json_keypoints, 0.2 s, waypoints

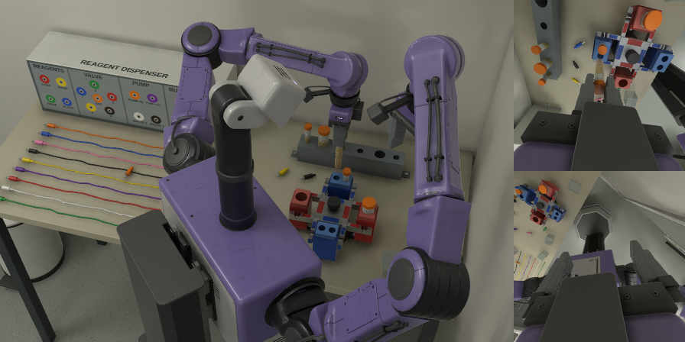R 333 -131 560, 0 0 -100, 0 -100 0, 94. L 453 231 254, 0 1 -100, -72 -69 -1, 19. Base. Camera -307 -727 1414, 33 60 -72, 87 -50 -2
{"right": {"points": [332.6, -131.6, 680.0, 332.6, -74.5, 560.1, 332.7, -188.5, 560.0]}, "left": {"points": [452.8, 229.9, 373.7, 438.9, 217.2, 253.6, 467.2, 244.2, 253.8]}, "base": [0.0, 0.0, 0.000]}

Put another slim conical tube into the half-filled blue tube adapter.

{"right": {"points": [333.1, -131.5, 679.9, 333.1, -74.4, 559.9, 333.2, -188.4, 559.9]}, "left": {"points": [450.9, 229.8, 356.6, 439.5, 219.2, 236.5, 462.2, 240.8, 236.6]}, "base": [-0.1, 0.0, 0.000]}
